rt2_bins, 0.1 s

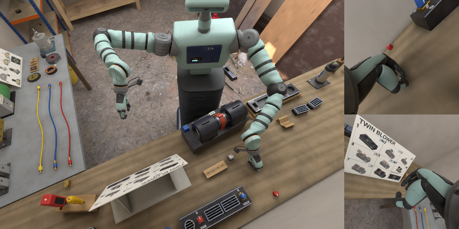R 469 -384 314, 0 0 -100, 98 -18 0, 11, tips 14 23 90, 14 56 91, 6 36 62. L 631 247 0, 0 0 -100, -85 -53 0, 0, tips 15 -31 90, 16 -43 92, 6 -37 58. Base. Camera 914 -108 992, -54 -8 -84, -2 100 -8

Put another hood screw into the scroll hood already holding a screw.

0 128 128 128 128 128 128 221 128 128 128 128 128 128 128 128 128 128 127 130 128 128 128 253 128 128 128 128 128 128 128 128 128 128 128 128
